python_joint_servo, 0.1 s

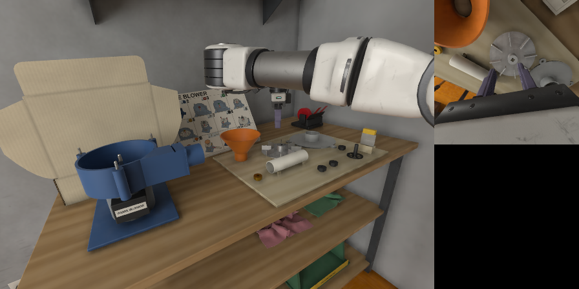R joints -21 95 91 88 -96 -90 -116, 756 -222 135, -1 0 -100, 75 -66 -1, 46. Torso joints 648. Base. Camera 186 326 362, 84 -40 -36, -46 -88 -9
arm.servo_j([-0.368, 1.660, 1.584, 1.543, -1.669, -1.567, -2.019])
arm.gripper.move(0.046)
torso.move(0.648)
base.move(0.000, 0.000, 0.000)

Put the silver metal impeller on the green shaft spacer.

arm.servo_j([-0.320, 1.613, 1.636, 1.513, -1.623, -1.510, -2.034])
torso.move(0.646)
